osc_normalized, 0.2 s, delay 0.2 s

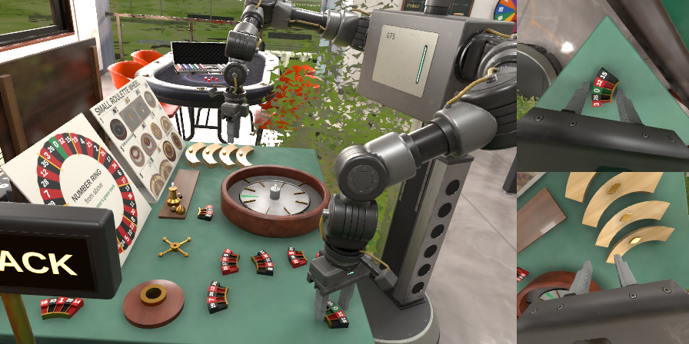R 557 -222 117, 0 0 -100, -64 -77 0, 41. L 583 435 20, 0 0 -100, 99 13 0, 49. Base. Camera 941 837 557, -37 -81 -45, -92 38 6

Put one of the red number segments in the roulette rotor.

[0.000, 0.000, 0.000, 0.000, 0.000, 0.000, 0.26, 0.001, 0.000, -0.003, 0.000, 0.000, 0.000, 0.83, 0.000, 0.000, 0.000]
